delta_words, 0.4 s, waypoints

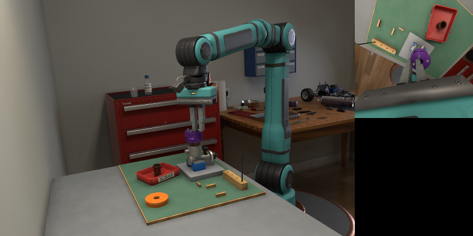R 47 215 881, 0 100 0, -89 0 45, 11. Camera 372, -2 20 98, 100 8 0

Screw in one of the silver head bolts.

R right 1 away 1 ccw 56
